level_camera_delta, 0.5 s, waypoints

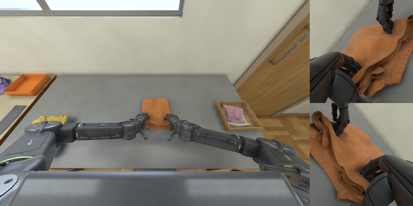R 87 609 270, -5 99 13, -36 -14 92, 64, tips 13 1 104, 18 78 105, 3 78 105, -11 77 103, -23 79 90. L -60 608 276, 5 99 13, -38 14 -92, 64, tips 13 -1 104, 18 -78 105, 3 -78 105, -11 -78 103, -23 -76 91. Base. Head 0 54. Camera 1407, 0 81 58, 100 0 0

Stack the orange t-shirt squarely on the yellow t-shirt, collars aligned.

R499501502501500501495t500502500i500497500m500497500r500497500l500498501 L501501502500500500490t500494501i500504500m500503501r500504500l499501500 B500500501
